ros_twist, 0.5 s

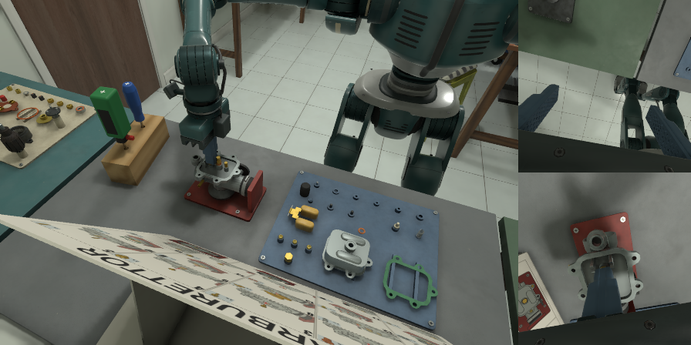R 461 -382 106, 1 0 -100, -100 2 -1, 0. L 330 366 308, 0 0 -100, 0 -100 0, 110. Base. Camera 861 -113 563, -63 -25 -73, -37 93 0

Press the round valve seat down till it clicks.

right_twist: {linear: {x: -0.002, y: 0.001, z: -0.021}, angular: {x: 0.00, y: 0.00, z: 0.00}}
right_gripper: {position: 0.000}
left_twist: {linear: {x: 0.000, y: 0.000, z: 0.000}, angular: {x: 0.00, y: 0.00, z: 0.00}}
left_gripper: {position: 0.110}
cmd_vel: {linear: {x: 0.000, y: 0.000}, angular: {z: 0.000}}
